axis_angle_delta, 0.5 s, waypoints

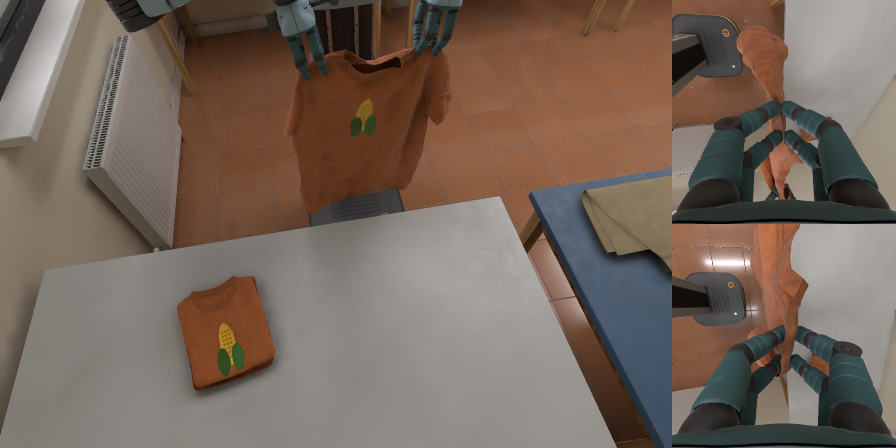R 381 -117 1242, 21 20 -96, 98 -4 20, 0, tips 19 -1 131, 19 15 130, -19 12 131, -19 -3 131. L 382 115 1251, 20 -20 -96, 98 3 20, 0, tips 19 4 132, 19 -11 132, -19 -8 132, -19 7 132. Base. Camera 1083 -142 1753, -53 2 -84, 14 99 -6

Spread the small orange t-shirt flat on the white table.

right position: 0.0 0.0 -0.9; thumb: 0.0 2.6 -1.9; index: 0.0 -3.9 -2.6; middle: 0.0 -4.0 -2.8; ring: 0.0 3.6 -3.2
left position: 0.0 0.0 -0.9; thumb: -0.1 -2.9 -2.0; index: 0.0 4.1 -3.1; middle: 0.0 4.1 -3.3; ring: 0.0 -4.0 -3.2
base: 0.0 0.0 0.0
